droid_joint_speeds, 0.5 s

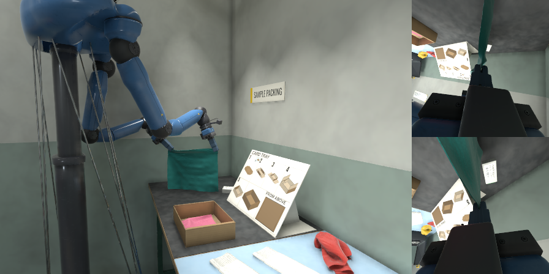R joints -24 25 84 -23 -100 -113, 597 -79 258, 27 -30 -91, 75 66 1, 2. L joints 8 -20 126 40 -78 125, 415 124 255, 50 -56 -67, 75 67 0, 3. Torso joints 842. Base. Camera -177 -1208 462, 53 84 -10, 85 -53 -1

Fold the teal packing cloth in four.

[0.06, -0.28, 0.30, 0.01, 0.01, -0.06, 0.97, -0.28, -0.24, 0.03, -0.09, 0.34, 0.09, 0.97, 0.000, 0.000, 0.000, 0.000]
